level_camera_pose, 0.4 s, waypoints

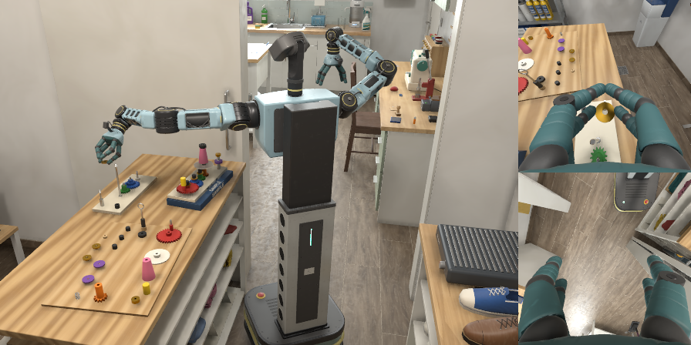R 351 582 2239, 0 100 0, -95 0 -31, 112, tips 19 -66 131, 19 66 131, -19 66 131, -19 -66 131. L -640 765 1730, -29 58 -76, -94 0 35, 0, tips 19 7 131, 19 -6 131, -19 -20 131, -19 22 131. Base. Camera 979, 0 43 90, 100 1 0
R588645810500600500405500469112t500500500i500500500m500500500r500500500 L340691683471558424406500535000t500500500i500500500m500500500r500500500 B500500500

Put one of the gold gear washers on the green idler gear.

L350698702468557424408500539000t500498499i500503498m500503499r500496499
